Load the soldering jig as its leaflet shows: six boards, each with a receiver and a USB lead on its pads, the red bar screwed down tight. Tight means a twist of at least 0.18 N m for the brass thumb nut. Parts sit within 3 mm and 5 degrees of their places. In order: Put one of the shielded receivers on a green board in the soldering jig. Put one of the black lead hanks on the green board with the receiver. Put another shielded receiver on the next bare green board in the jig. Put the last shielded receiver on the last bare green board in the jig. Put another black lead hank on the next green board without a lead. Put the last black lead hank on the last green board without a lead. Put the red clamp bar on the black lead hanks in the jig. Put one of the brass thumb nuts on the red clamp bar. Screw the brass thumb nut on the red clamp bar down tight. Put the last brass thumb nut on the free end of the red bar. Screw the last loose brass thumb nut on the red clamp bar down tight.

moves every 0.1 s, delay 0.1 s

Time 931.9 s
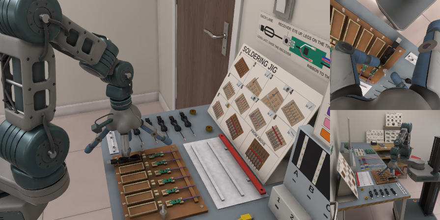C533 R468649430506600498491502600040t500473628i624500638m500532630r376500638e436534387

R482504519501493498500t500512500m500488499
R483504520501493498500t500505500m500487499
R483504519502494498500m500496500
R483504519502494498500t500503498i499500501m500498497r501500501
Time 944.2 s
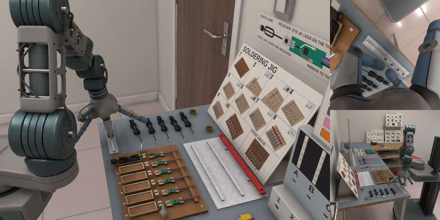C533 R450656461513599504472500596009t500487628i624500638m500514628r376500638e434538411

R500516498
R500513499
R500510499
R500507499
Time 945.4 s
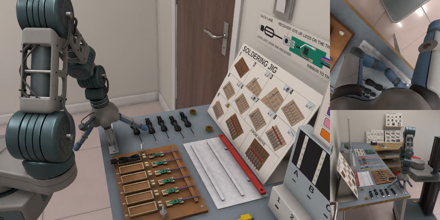C533 R449664460513599504472500596001t500490628i624500638m500511628r376500638e434542416

Rt500501498i499500501m500499498
Rt500501497i496500504m500497496r504500503
Rt500501497i493500506r507500506
Rt500502499i493500506r507500506
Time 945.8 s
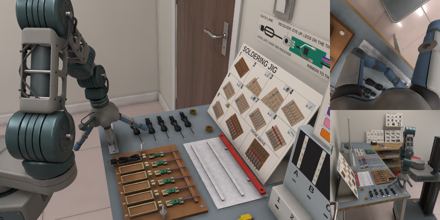C533 R450664460513599504472500596000t500492627i623500639m500509627r377500639e434542416

Ri493500505m500497498r507500505
Ri493500505r507500505
Ri493500505r507500505
R500499500t500503498i493500505m500496497r507500505
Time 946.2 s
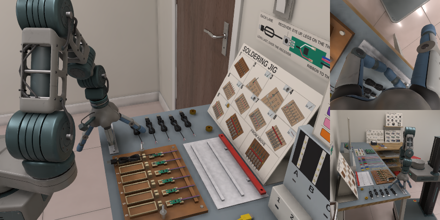C533 R450664460513599504472500596000t500492627i614500646m500509627r386500646e434542416

R500491500t500504497i494500504m500493495r507500504
R501482499m500493494
R503474496t500505496m500492493r504500502
R508471491i497500501r503500502
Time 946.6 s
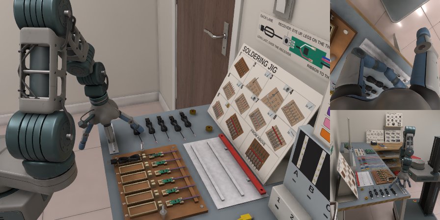C533 R450662460513599504472500596000t500492628i608500651m500509628r393500651e434540413

R520480479499500502500t500505495i497500502m500492492r504500502
R531492467498500504500t500506495i496500502m500491492r504500502
R537498461498500504500i495500503m500491491r504500502
R539499459499500504500
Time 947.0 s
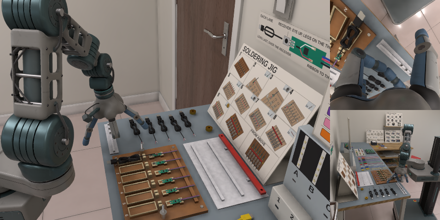C533 R457652452510599503472500596000t500492628i604500653m500509628r398500654e436536401

R539500458499500504500
R539500459498500504500i498500501r502500501
R539500459498500504500
R538500460499500504500
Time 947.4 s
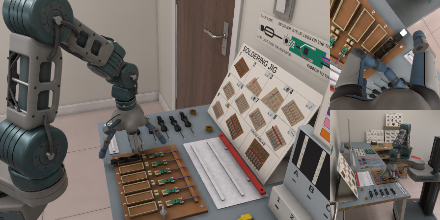C533 R473652434504600501472500596000t500492628i600500655m500509628r401500655e440536391

R534500463499501503500
R529500470498501502500
R520500480499500502500
R512500488
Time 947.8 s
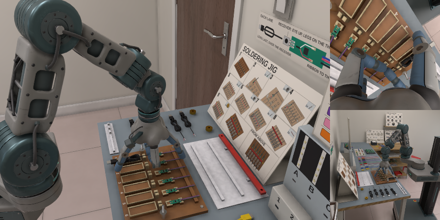C533 R486652419499600500472500596000t500492628i599500655m500509628r402500655e447538386

R505500494
hold
hold
hold
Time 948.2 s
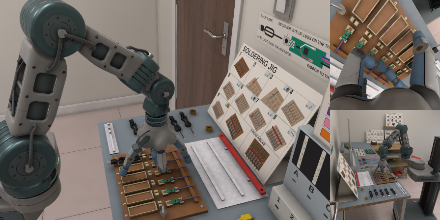C533 R491652415497600500472500596000t500492628i599500655m500509628r402500655e448539384

Ri506500497r491500495
Ri509500495
Ri509500495r491500495
Ri507500496r492500495
Ri506500496r492500495
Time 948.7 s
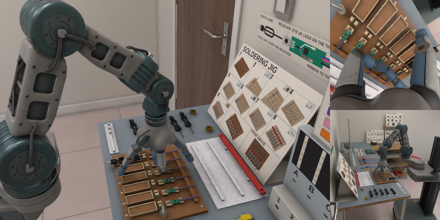C533 R491652415498600500472500596000t500492628i605500652m500509628r395500652e448539384

Ri503500498r492500494
Ri503500498r492500494
Ri503500498r493500494
hold
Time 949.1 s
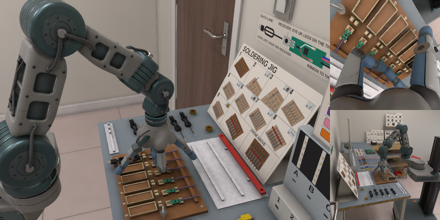C533 R491652415498600500472500596000t500492628i612500648m500509628r384500645e448539384

hold
Ri503500498r494500495
hold
Ri503500498r495500496
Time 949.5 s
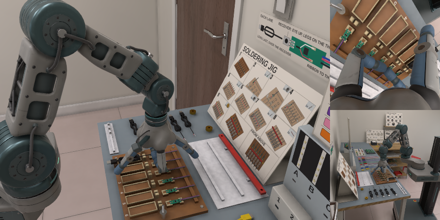C533 R491652415498600500472500596000t500492628i615500646m500509628r379500640e448539384

Ri503500498
Ri503500498
Ri503500498r498500498
Ri503500498r497500497
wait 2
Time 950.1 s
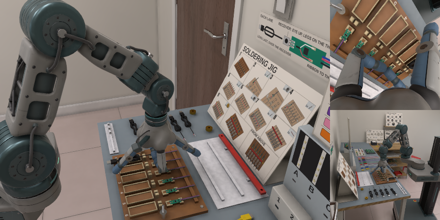C533 R491652415498600500472500596000t500492628i620500642m500509628r372500634e448539384

R500506500499500501500
R501513501
R501518501499500501500
R500518500500500501500
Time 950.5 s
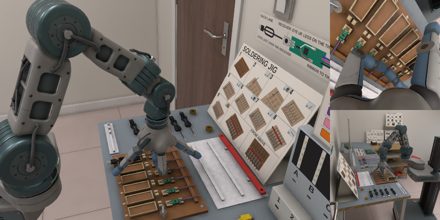C533 R491655415496600499472500596000t500492628i620500642m500509628r371500633e450540386

R499514500500500501500
R500510500
R500506500
R500504500
